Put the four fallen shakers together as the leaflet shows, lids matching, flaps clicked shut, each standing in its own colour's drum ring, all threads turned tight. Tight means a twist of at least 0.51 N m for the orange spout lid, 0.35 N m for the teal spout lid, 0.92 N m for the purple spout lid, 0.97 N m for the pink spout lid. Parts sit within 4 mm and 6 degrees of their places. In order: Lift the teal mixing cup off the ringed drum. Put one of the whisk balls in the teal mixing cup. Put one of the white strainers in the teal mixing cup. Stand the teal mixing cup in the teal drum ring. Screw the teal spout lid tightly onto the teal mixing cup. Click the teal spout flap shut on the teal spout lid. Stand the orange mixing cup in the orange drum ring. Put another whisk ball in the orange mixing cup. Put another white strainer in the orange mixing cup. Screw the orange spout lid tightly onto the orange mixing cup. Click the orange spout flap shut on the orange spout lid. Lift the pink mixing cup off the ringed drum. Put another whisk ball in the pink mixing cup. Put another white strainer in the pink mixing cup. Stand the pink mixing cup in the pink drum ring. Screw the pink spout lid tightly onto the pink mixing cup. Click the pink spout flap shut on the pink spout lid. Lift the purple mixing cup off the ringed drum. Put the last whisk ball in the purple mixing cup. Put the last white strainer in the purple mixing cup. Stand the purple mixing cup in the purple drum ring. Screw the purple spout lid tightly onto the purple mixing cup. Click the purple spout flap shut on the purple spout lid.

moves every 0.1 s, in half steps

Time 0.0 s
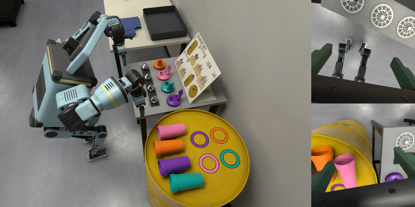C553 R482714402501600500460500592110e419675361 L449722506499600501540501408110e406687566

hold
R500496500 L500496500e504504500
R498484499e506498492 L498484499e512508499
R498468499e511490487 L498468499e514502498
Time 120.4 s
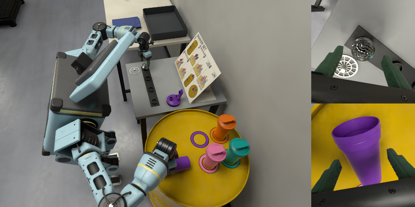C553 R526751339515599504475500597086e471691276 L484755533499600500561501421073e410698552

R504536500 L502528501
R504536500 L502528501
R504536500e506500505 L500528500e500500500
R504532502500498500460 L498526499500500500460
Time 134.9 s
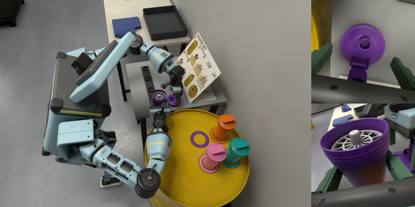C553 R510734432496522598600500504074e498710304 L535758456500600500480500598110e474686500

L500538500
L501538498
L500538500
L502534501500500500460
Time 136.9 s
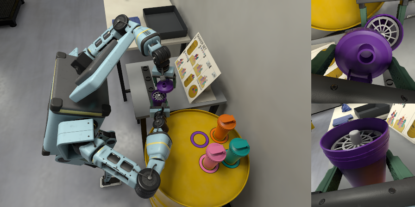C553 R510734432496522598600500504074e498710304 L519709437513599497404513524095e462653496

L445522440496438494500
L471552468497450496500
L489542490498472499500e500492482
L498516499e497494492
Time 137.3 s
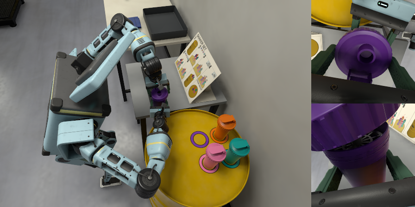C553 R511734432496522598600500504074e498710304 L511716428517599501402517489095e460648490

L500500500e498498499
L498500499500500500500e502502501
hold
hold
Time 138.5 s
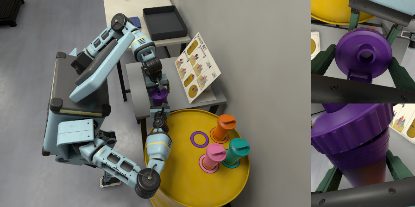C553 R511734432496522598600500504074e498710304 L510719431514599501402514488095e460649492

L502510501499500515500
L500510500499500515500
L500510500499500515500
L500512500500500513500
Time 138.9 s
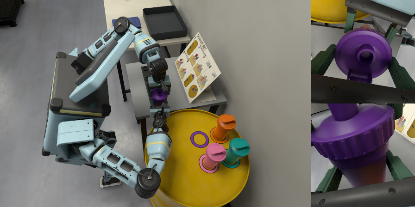C553 R511734432496522598600500504074e498709304 L510721431502600500401502488095e463653491

L498512499
L498510499
hold
hold
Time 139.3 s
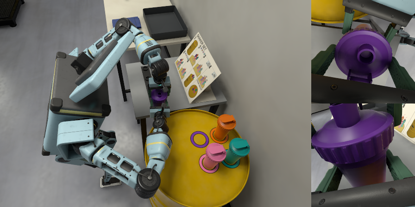C553 R511735432496522598600499504074e498710304 L510722431500600500401500488095e464655491

hold
R498498499500498500500 L500504500501524498500
R497498501502496501500 L500504500501550498500
R499498502502494501500 L502504501501578498500
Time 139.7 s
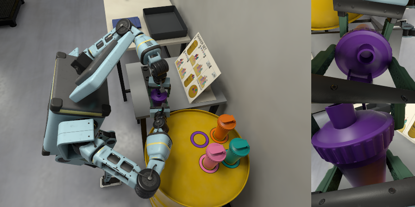C553 R510735432495521598600499506074e497711304 L510722431500600501401500513095e465656491

R500496500500492500500 L502504501501600498500
R498498499500492500500 L500504500501610498500
R497498501502492501500 L499504502501612498500e510524512
R498498499501492503500 L500504500501612498500
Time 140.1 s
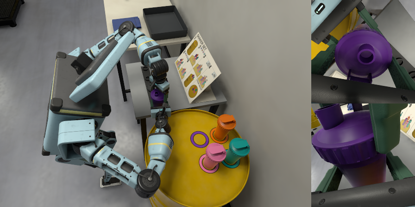C553 R510735432489521597599499511074e497713305 L510723431500600500441500580095e468662494

R500496500500492500500 L500504500501612498500
R500498500500492500500 L500504500501610498500
R498498499501490503500 L499504502500610500500
R498498499501490503500 L499504502502612501500e507524508
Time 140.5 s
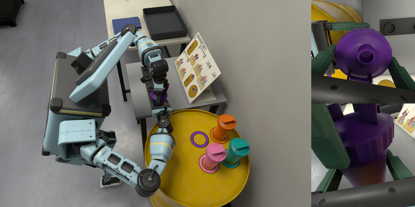C553 R510735432482522596598499518074e498715306 L510723430500600499518501598095e470668496

R500498500502492501500 L499504502501612498500
R500498500500492500500 L499504502501612498500
R501498498499492502500 L499504502501612498500
R501498498501492503500 L499504502503612499500e506516501
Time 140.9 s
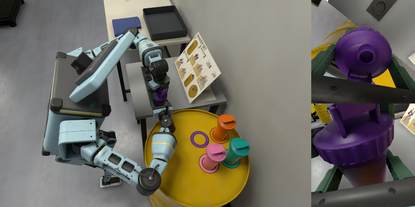C553 R510735432477522595597499524074e498716307 L510723431500600499585501553095e472673497

R499498497501492503500 L499504502503612499500
R499498497501492503500 L499504502503612499500
R498498499501492503500 L501506503501610498500
R500498500501492503500 L501504503501610498500
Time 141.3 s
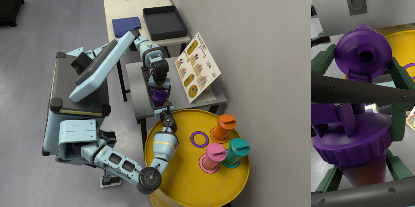C553 R510735432472522593596499529074e499717309 L510723431499600499597501474095e473677497

R499498497502492501500 L502504501502612496500e504514500
R499498497502492501500 L500504500502612496500
R498498499501492503500 L499504502501612498500
R498498499501492503500 L501504503501612498500
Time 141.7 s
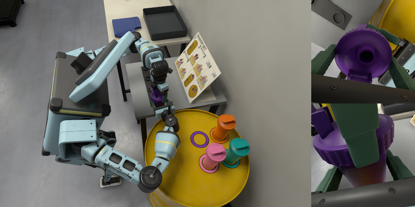C553 R510735432466522592594499535074e499718310 L510723431499600500546500411095e474680497

R498498499501492503500 L502504501501612498500
R498498499502490501500 L502504501501610498500e503510499
R498498499502490501500 L500504500501610498500
R498496499502492501500 L500502500499600497500
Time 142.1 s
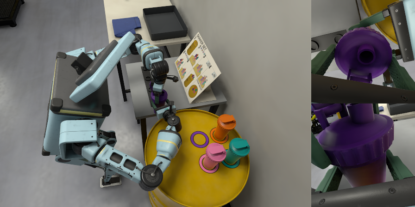C553 R509735432460522589591499541074e500719312 L510723431499600500468500405095e475683496

R498496499500494500500 L500502500499588497500
R497498501500494500500 L500504500501572498500
L500504500500556500500
R498498499502496501500 L500504500500542500500
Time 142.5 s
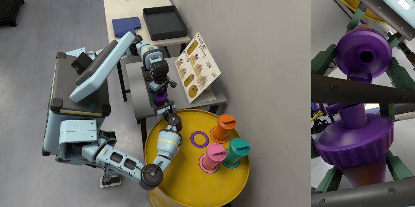C553 R509735432459522589591499542074e500719313 L510723431500600500432500427095e475685497

R498498499 L500504500500532500500
R497498501500492500500 L498504499500522500500
hold
hold
R496498498
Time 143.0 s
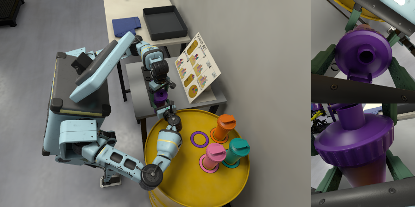C553 R510735432460522589591499541074e500719313 L510723431500600500424500435095e475685497

L499504497500510500513
hold
hold
L499500502
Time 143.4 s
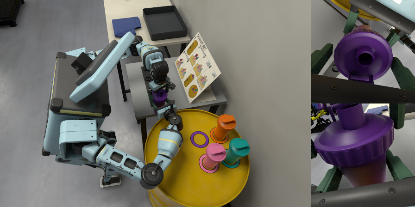C553 R509734432457522587590499545074e501719314 L510724431500600500422500438108e476686496

L497494501
L496474503
L495450506500500500477
L487430518e481444511
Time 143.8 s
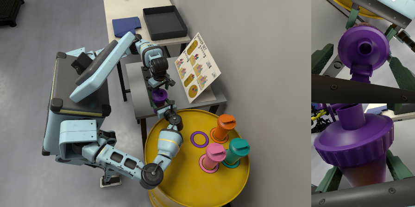C553 R509734432457522588590499544074e501719314 L509717432500600500422500438098e475683496

L476420531500500500460e472430522
L465426545500500500471e466446537
L459442551500500500475
L464464547
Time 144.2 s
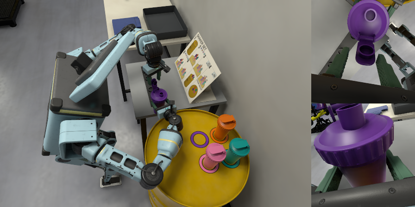C553 R509734432457522588590500544074e501719314 L502702441501600500422501438052e468672504

L472478535
L484492519
hold
L500500500
L500500500500500500462
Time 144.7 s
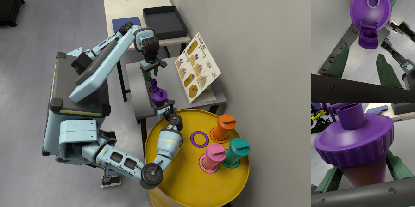C553 R509734432457522588590499544074e501719314 L499700445500600500422500438052e465671509

L500500500
hold
hold
hold
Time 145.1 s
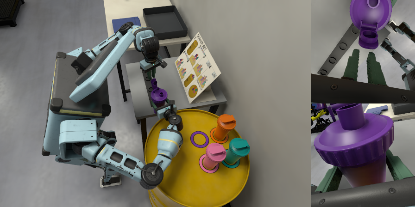C553 R509734432457522588590499544074e501719314 L499700445500600500422500438014e465671509

hold
L502500496
L512504486
L523508471
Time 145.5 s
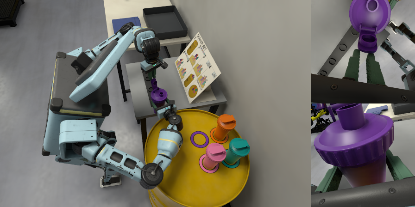C553 R509734432457522588590499544074e501719314 L500701444500600500422500438014e466671507

L531512460
L535516455
L533524456
L529530463500500500500
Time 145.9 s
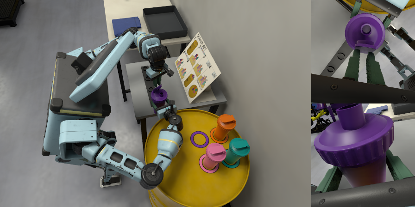C553 R509734432457522588590500544074e501719314 L508705434500600500422500438014e471672498

L523530471
L517530479e509506482
L508528488
L502524496
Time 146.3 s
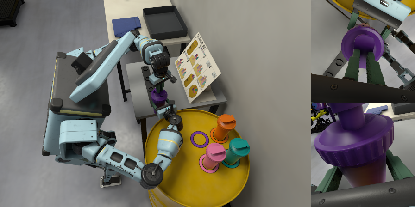C553 R509735432457522588590499544074e501719314 L511711430500600500422500438014e474674494

L501522498
L503522499
hold
hold
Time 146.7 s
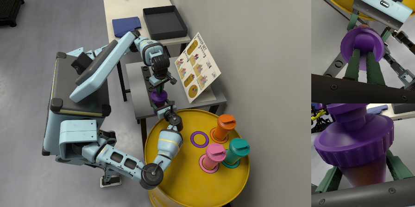C553 R509735432457522588590500544074e501719314 L511713429500600500422500438014e474676494

hold
L494480508
L481450520500500500540
L459432547500500500540
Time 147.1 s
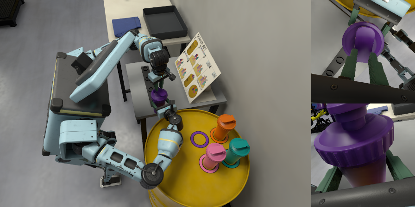C553 R509734432457522588590499544074e501719314 L508706432500600500422500438029e473674495

R503502499499504502500 L438434572500500500540
R524492501501524503500 L424452587500500500540
R547484499504548502500 L420472590500500500539e442492592
R565482494504562502500 L434486575
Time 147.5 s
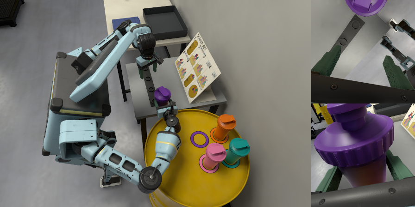C553 R516732432479520596598500522074e499718309 L493697451501600500422501438087e463670512

R573482491505568503500 L450492556
R576486491505570503500 L465498539
R574492490508570502500 L483500521501500503500
R574496485507568499500e512438512 L495500506
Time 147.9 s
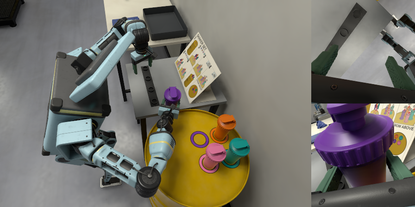C553 R532729430529514595596502471074e498706304 L487697458500600500422500438090e456671521

R576506482504570500500e514480525
R580520477502576501500e516526535
R579526472501580503500e516566548
R576530464498582504500e517572560
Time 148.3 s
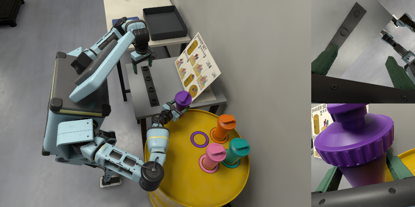C553 R549733424575513565565504424074e501709311 L487697457500600500422500438090e456671521

R571532455496584507500
R562526450498580508500
R552524450497572510500
R537522451498562513500
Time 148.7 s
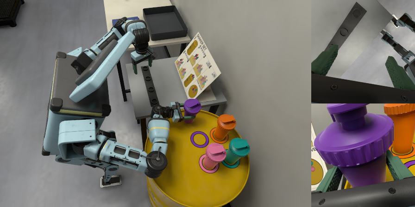C553 R562738413597520515514506401074e505718326 L487697457500600500422500438090e457671521

R526518457499552511500
R516510472499534506500
R507504490
hold
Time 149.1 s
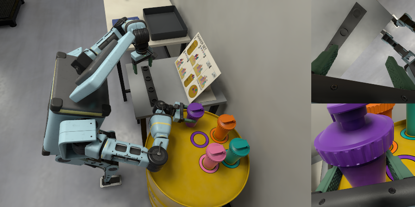C553 R565740408597524495494506400074e506720334 L487697457500600500422500438090e457671521

hold
R508502479
R519504458
R528502438e492488445
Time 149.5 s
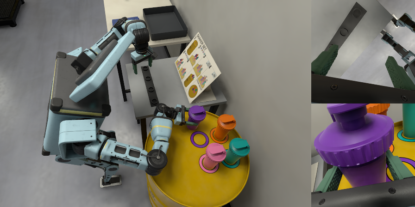C553 R567741402597524496494506400074e505720330 L487697457500600500422500438090e457671521

R534500427e488486438
R535500424e483486434
R533500429
R526502443499500497500
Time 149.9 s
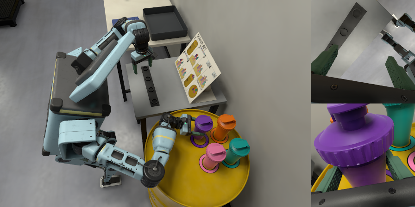C553 R574741388597524496494506400074e502717316 L487697457500600500422500438090e457671521

R518504460496500498500
R508504479495500497500
R503502495495500497500
R499506502495502497500
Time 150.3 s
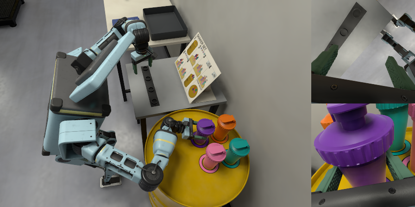C553 R576742382597522495494502400074e500717312 L487697457500600500422500438090e457671521

R498506504
R498506504498500499500
R499504502500498500510
R500504500500500500506
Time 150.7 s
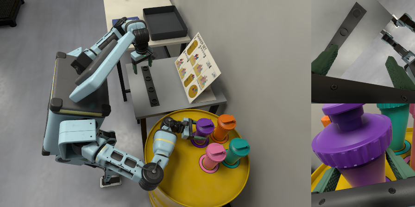C553 R576743383598521494494501400082e501718313 L487697457500600500422500438090e457671521

R501502498500500500500
hold
R496500500500500500526
R479496501
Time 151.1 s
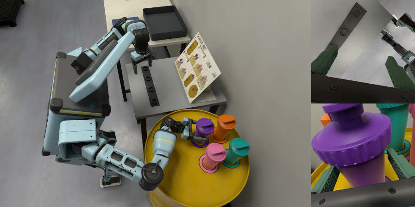C553 R575743383598521494494501400094e501718313 L487697457500600500422500438090e457671521

R461492503
R438486503
R422480504e496494489
R416466503e499488493
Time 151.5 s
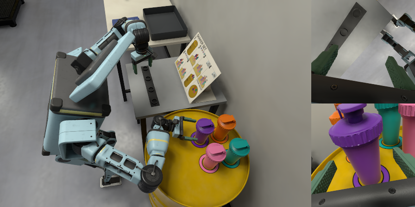C553 R561739384598521494494501400106e500718311 L487697457500600500422500438090e457671521

R419454502e502486496
R432456502e504488502
R450464502
R474478503
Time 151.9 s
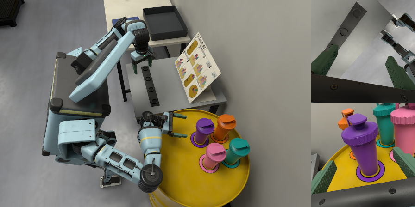C553 R547731384598521494494501400106e500715311 L487697457500600500422500438090e457671521

R493492501
hold
hold
hold
